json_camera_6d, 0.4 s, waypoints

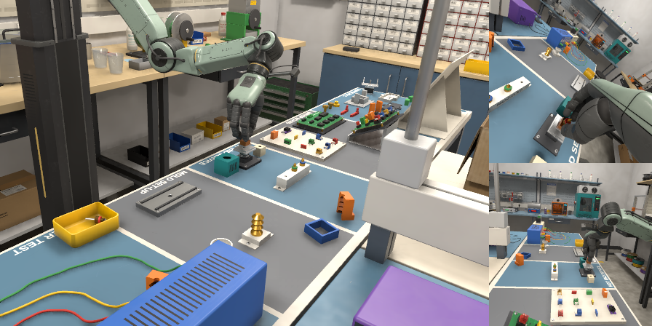R 4 -84 1249, -9 93 37, -51 27 -82, 16, tips 19 37 149, 31 72 150, 8 72 150, -13 51 68. Camera 1412, 6 -91 -41
{"arm": {"position": [0.004, -0.084, 1.249], "rotation": [0.858, 0.260, -0.443, -0.506, 0.273, -0.818], "gripper": 0.016, "thumb": [0.019, 0.037, 0.149], "index": [0.031, 0.072, 0.150], "middle": [0.008, 0.072, 0.150], "ring": [-0.013, 0.051, 0.068]}}

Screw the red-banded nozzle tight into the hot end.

{"arm": {"position": [0.004, -0.084, 1.249], "rotation": [0.935, 0.197, -0.295, -0.345, 0.314, -0.884], "gripper": 0.022, "thumb": [0.019, 0.035, 0.149], "index": [0.031, 0.075, 0.150], "middle": [0.008, 0.076, 0.150], "ring": [-0.013, 0.049, 0.078]}}
